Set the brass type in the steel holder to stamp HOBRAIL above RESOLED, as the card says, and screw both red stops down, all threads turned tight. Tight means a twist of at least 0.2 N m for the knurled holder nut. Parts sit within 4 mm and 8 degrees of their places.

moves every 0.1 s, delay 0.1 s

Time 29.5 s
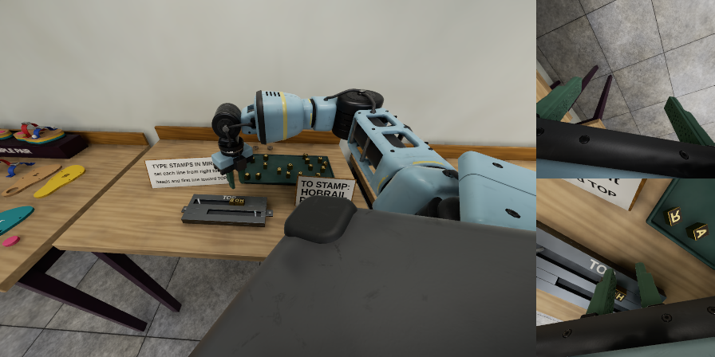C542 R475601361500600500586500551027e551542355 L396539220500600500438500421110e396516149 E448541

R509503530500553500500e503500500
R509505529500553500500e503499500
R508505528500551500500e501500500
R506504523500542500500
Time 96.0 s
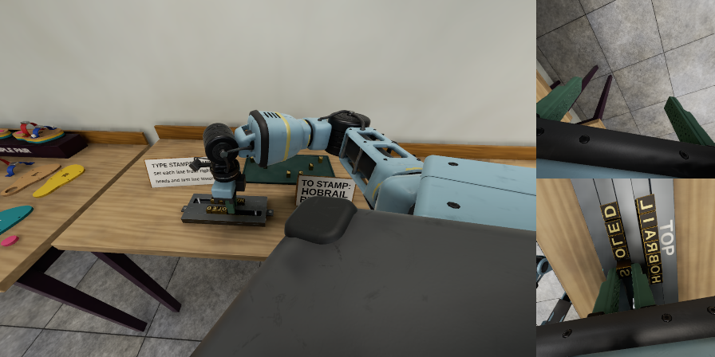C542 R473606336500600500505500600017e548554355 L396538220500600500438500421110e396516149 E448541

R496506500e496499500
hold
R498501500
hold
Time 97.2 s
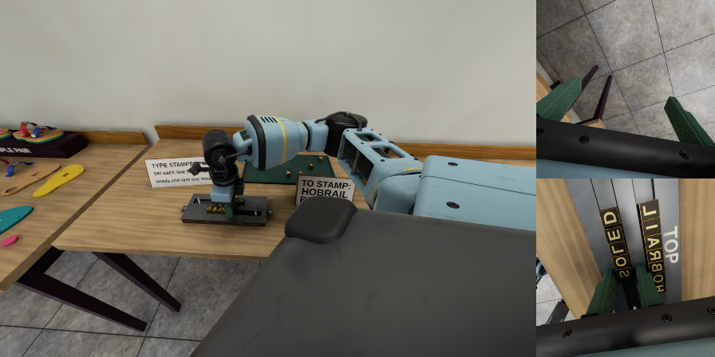C542 R472607336500600500505500600027e547554355 L396538220500600500438500421110e396516149 E448541

R502482515500488500500
R505487531500475500500
R507492543501466500500
R507493547501462500500
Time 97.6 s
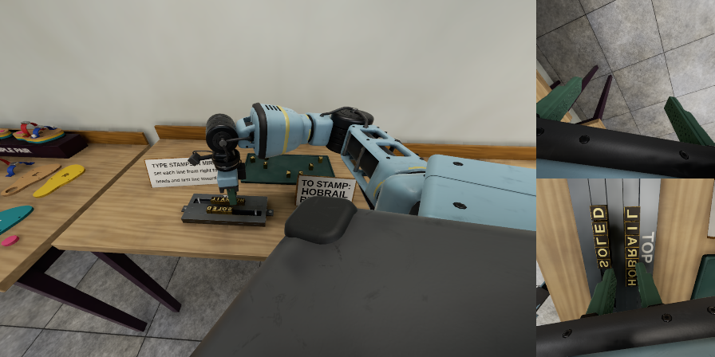C542 R474601348500600500472500596027e550551355 L396538220500600500438500421110e396516149 E448541

R507494547501461500500
R507496547500461500500
R508497546500461500500
R508499547501460500500e500496500
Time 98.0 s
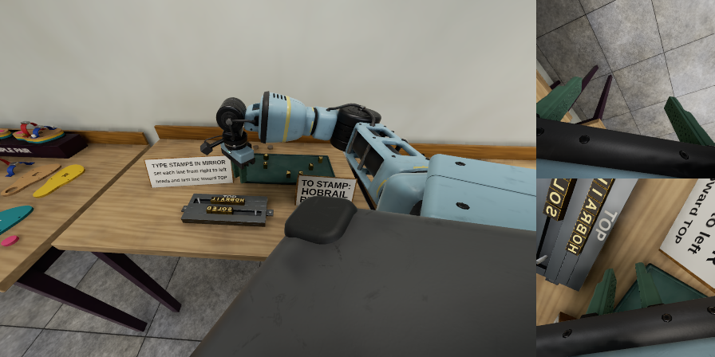C542 R477599368500600499424500565027e553550355 L396538220500600500438500421110e396516149 E448541

R507501547501461500500e496496500
R507503547501461500500e491497501
R507505546501462499500
R507506545501462499500
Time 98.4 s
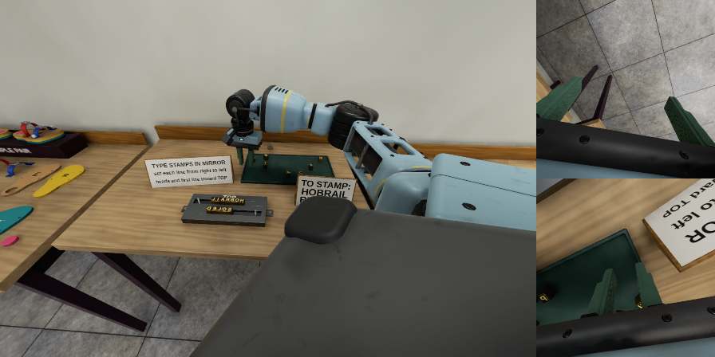C542 R480600389500600499401500513027e549549355 L396538220500600500438500421110e396516149 E448541

R506506543501464500500
R506505538501468500500
R504504528501475500500
R502502515501487500500
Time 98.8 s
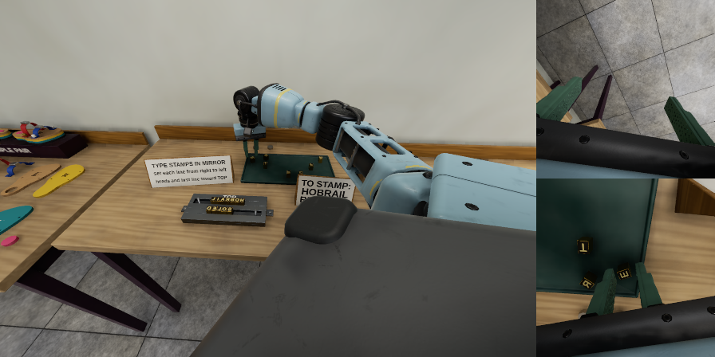C542 R483602405500600499406500466027e541549355 L396538220500600500438500421110e396516149 E448541

R500501505501496500500
hold
hold
R499503500500499500500
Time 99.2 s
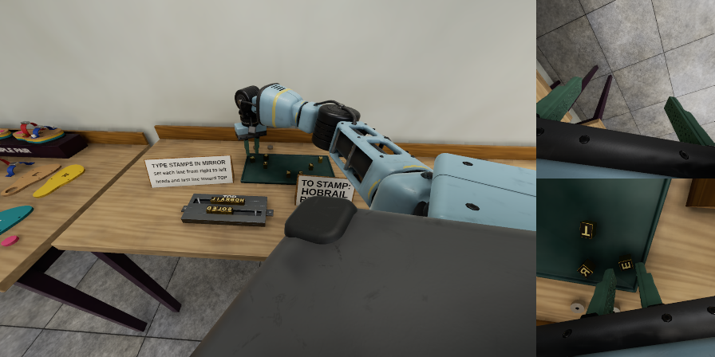C542 R483602406500600500407500463027e540549355 L396538220500600500438500421110e396516149 E448541

R499506501500498500500
R499511501
R499514501
R500513500
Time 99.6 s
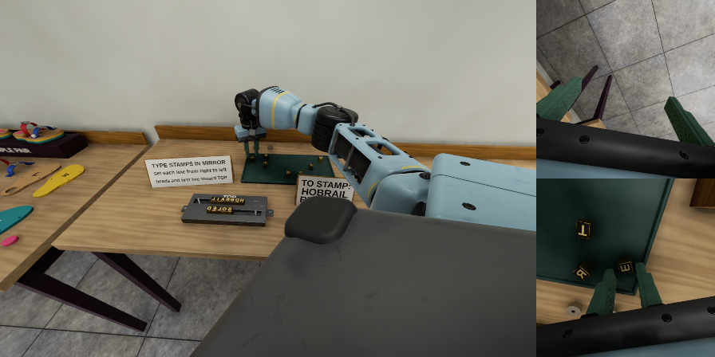C542 R483607407500600500408500461027e539551354 L396538220500600500438500421110e396516149 E448541

R500509500500500500473
R500504500
hold
hold
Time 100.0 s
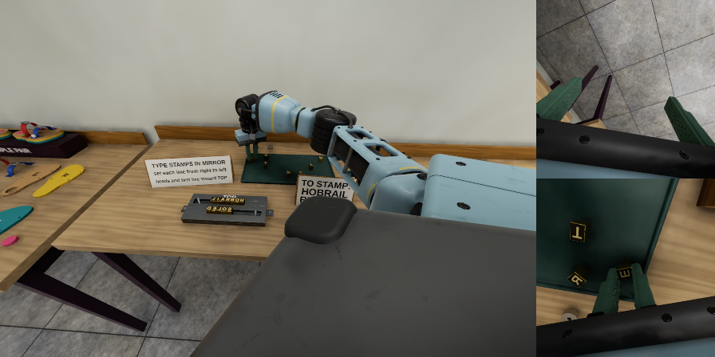C542 R483609407500600500408500461017e539552354 L396538220500600500438500421110e396516149 E448541

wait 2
R500499500
R500493500
R500486499
R500480496500503500500
R499478490500508500500
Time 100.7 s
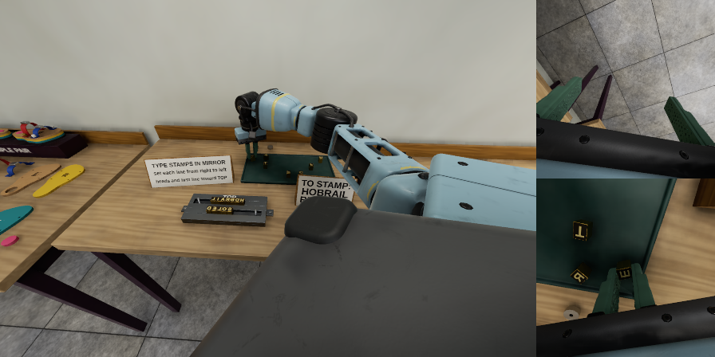C542 R483605406500600500408500462017e540550355 L396538220500600500438500421110e396516149 E448541

R497483477500519500500
R497490464500530500500
R497493457499535500500
R496493455499536501500
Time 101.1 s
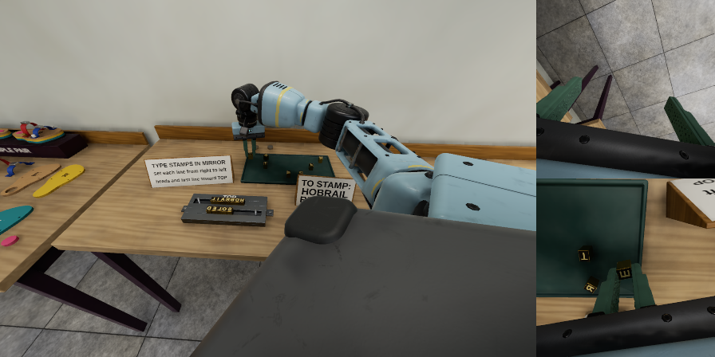C542 R482599395500600501400500494017e549549355 L396538220500600500438500421110e396516149 E448541

R495494453499537501500e517498499
R496496452499539500500e513497499
R496497452499540500500
R496500452499539500500
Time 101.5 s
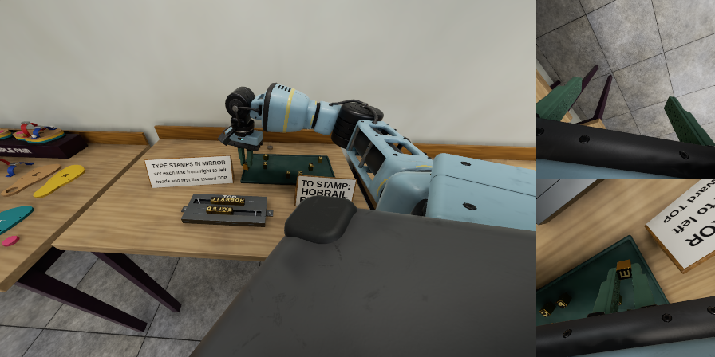C542 R480597375500600501413500549017e554549355 L396539220500600500438500421110e396516149 E448541

R496501453499539500500
R496503452499539501500
R496504452499539501500
R496505453499539500500e495500501
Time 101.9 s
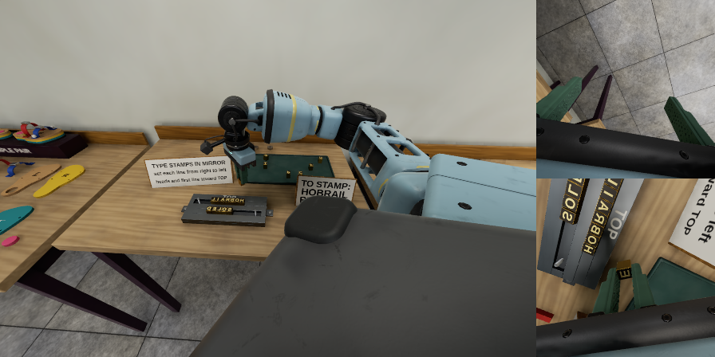C542 R478598354500600501454499589017e555550355 L396539220500600500438500421110e396516149 E448541

R496505457499536500500
R497504464499531500500
R498502476499520500500
R499501490499509500500
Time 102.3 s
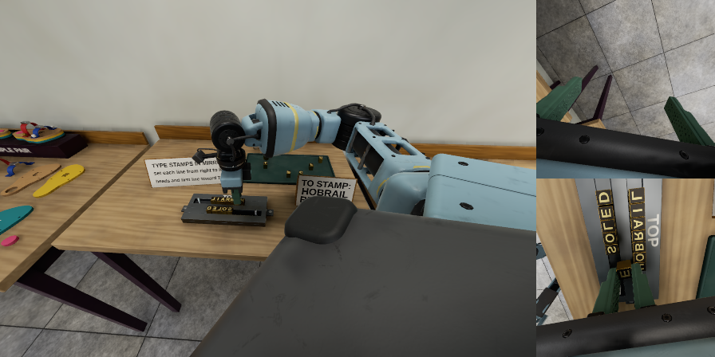C542 R477599337500600500501500600017e551550355 L396538220500600500438500421110e396516149 E448541

hold
R500500501500500500500
hold
R500502500
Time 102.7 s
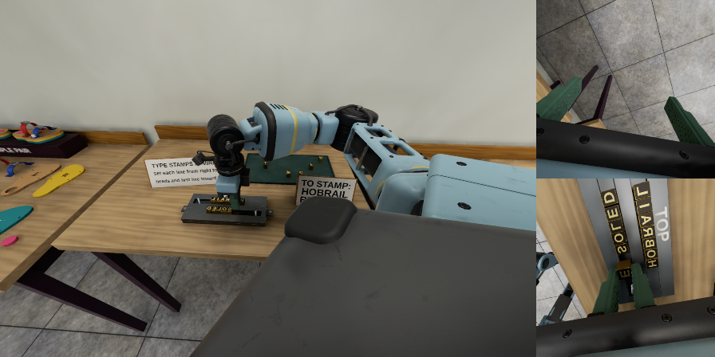C542 R477599335500600500505500600017e551550355 L396538220500600500438500421110e396516149 E448541

R499505500
R499509501
R499512501
R500514500
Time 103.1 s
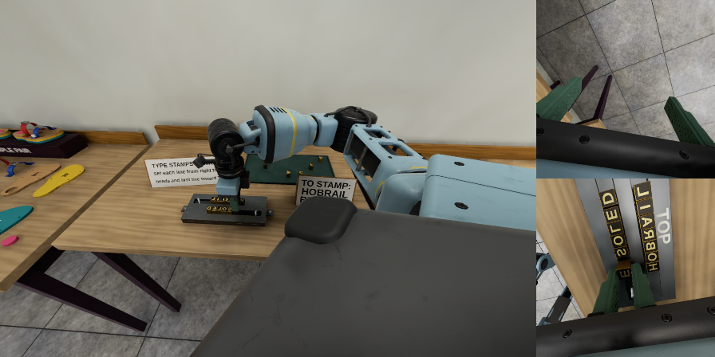C542 R477603336500600500505500600017e551552355 L396538220500600500438500421110e396516149 E448541

R500513500
R499510500
R497507500
R497504500
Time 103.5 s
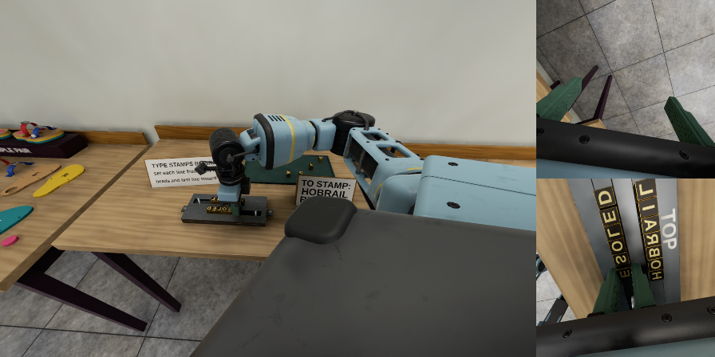C542 R476608336500600500505500600017e550554355 L396538220500600500438500421110e396516149 E448541

R498502500
hold
hold
R499502501500500500510
hold
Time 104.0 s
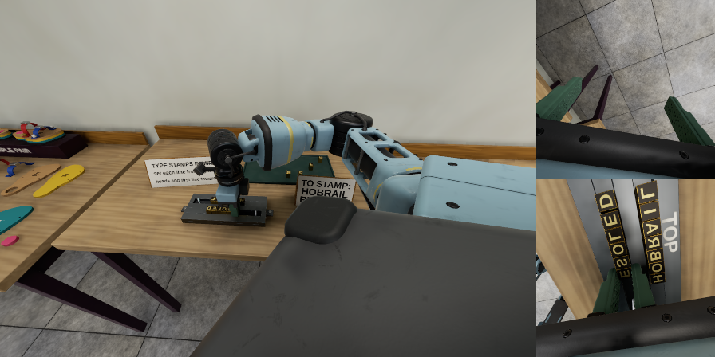C542 R475608336501600500505500600022e550554355 L396538220500600500438500421110e396516149 E448541

hold
hold
R501497500500501501500
R501489502500503501500
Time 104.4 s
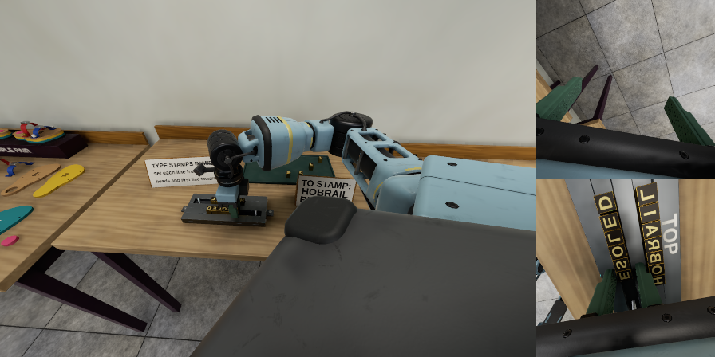C542 R476608336500600500506500600027e550554355 L396538220500600500438500421110e396516149 E448541

R502483509500507500500
R506485524500519499500
R511490539500533500500
R515492550500542500500
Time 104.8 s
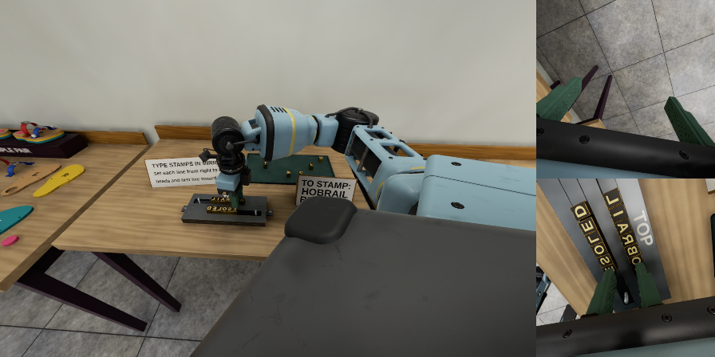C542 R478602346500600500534500594027e554551355 L396538220500600500438500421110e396516149 E448541

R517493555500546500500e516492499
R516494557500548500500
R516495558500548500500
R516498557500548500500
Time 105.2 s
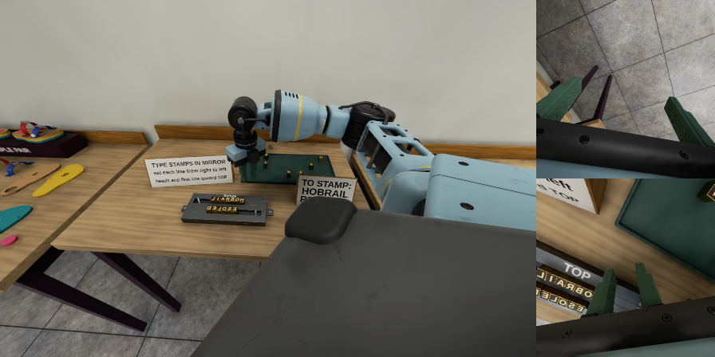C542 R485598370500600500587500549027e560549354 L397538220500600500438500421110e396515149 E448541

R517502558501548500500
R516505557501547500500
R516506556501548500500
R515506553500545500500
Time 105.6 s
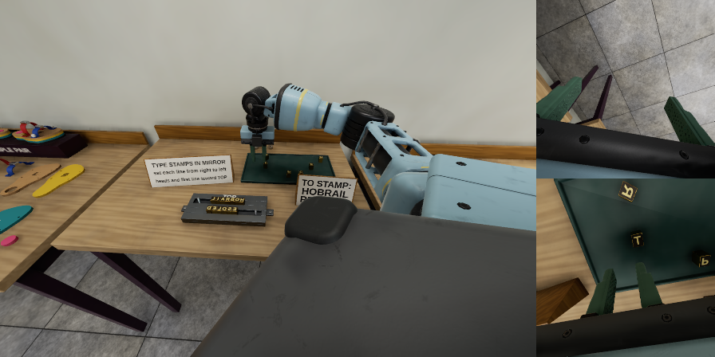C542 R493600395500600500597500478027e558550354 L397538220500600500438500421110e396515149 E448541

R513506547500540500500e479498502
R509505532501527500500
R504502517501513499500
R501501506501505499500
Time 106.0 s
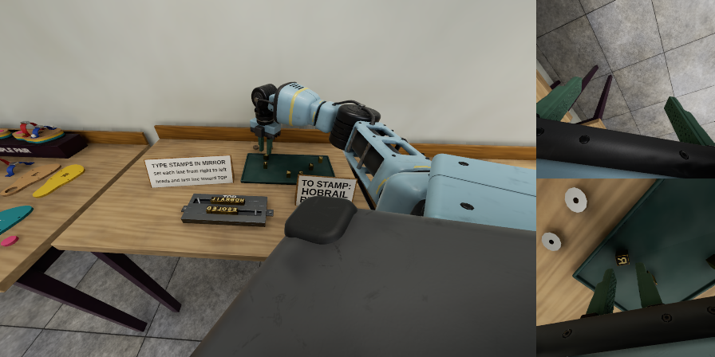C542 R497602410500600499579499439027e550550355 L396538220500600500438500421110e396516149 E448541

R499500501
hold
hold
R500503500
R500507500500501500500
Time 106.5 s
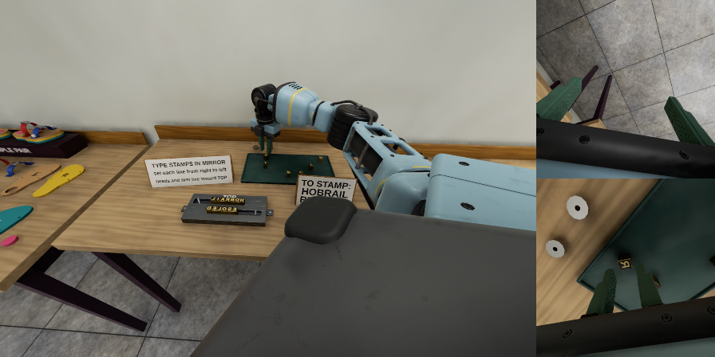C542 R497602410500600500578500438027e550550355 L396538220500600500438500421110e396516149 E448541

R500512500
R500515499
R500513499
R500509500500500500473
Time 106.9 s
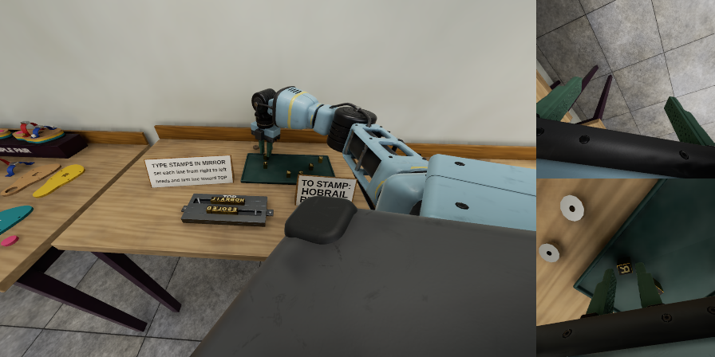C542 R497607410501600500578500437027e550552355 L396538220500600500438500421110e396515149 E448541

hold
hold
hold
hold
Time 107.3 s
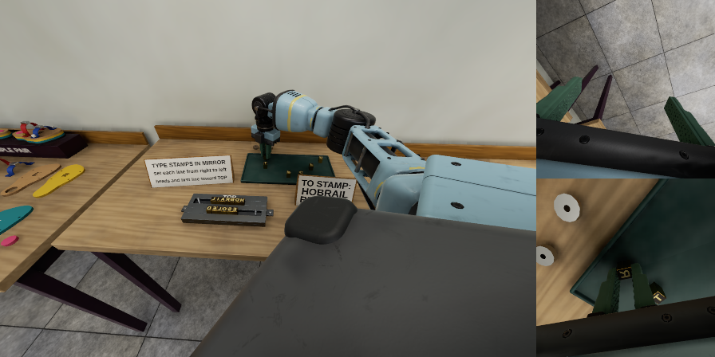C542 R497609410500600500578500437017e550552355 L396538220500600500438500421110e396516149 E448541

hold
R500499500
R500493500
R500486499
R499480496500497500500
R498478490500491500500
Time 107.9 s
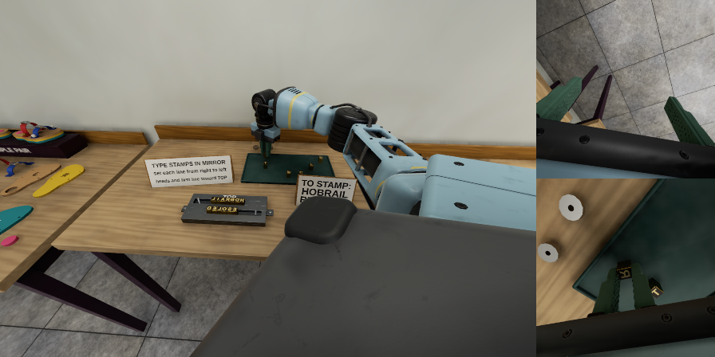C542 R497604409500600500579500439017e551550355 L396538220500600500438500421110e396515149 E448541

R494483474500478500500
R490489459500465500500
R488493448500457500500
R488493443499453500500
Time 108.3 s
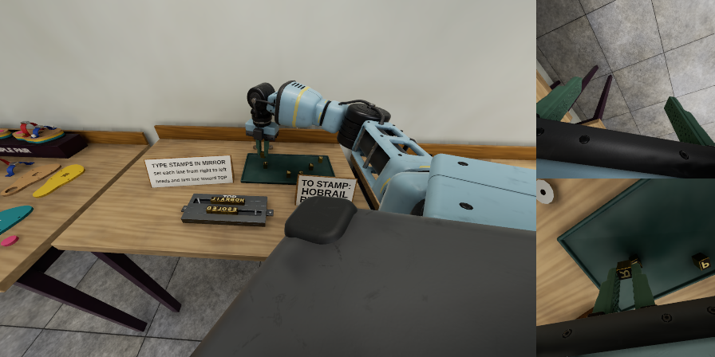C542 R493598393500600501598500481017e559549354 L396538220500600500438500421110e396515149 E448541

R487494441499450500500
R487496441499450500500e506497499
R487499441499451499500e501496500
R487502440499450500500
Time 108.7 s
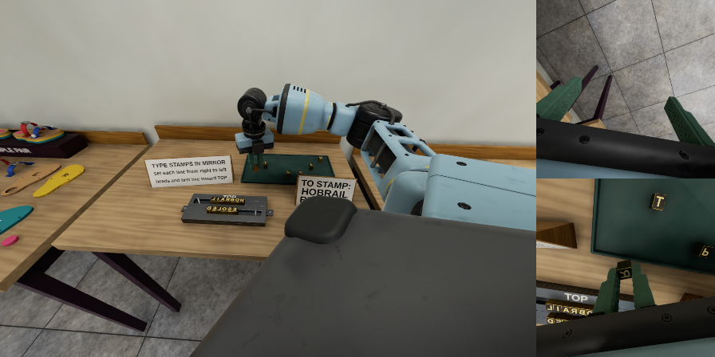C542 R488596368500600501585499552017e563548354 L396538220500600500438500421110e396516149 E448541

R487504440499450500500
R487505443499452500500
R488506447500456500500
R489506454500462500500
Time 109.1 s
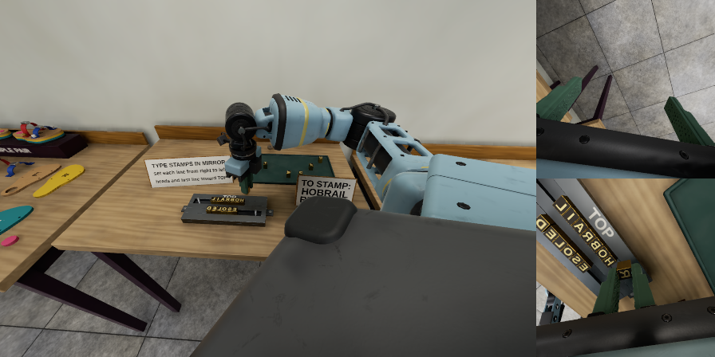C542 R482598343500600501529499596017e558550354 L396538220500600500438500421110e396516149 E448541

R493503470499475500500
R497501487499488500500
R499500497
hold
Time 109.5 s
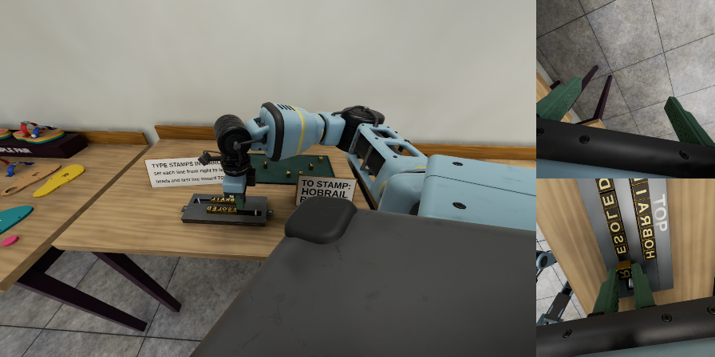C542 R480599335500600500505500600017e554551355 L396538220500600500438500421110e396516149 E448541

R500500500
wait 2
R500503500
R500506501
R499510501
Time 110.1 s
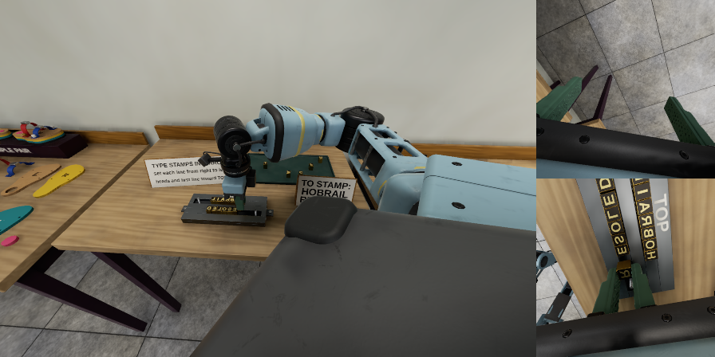C542 R480601335500600500506500600017e555551355 L396538220500600500438500421110e396516149 E448541

R500513500
R500514500
R500512500
R498509500e498500500
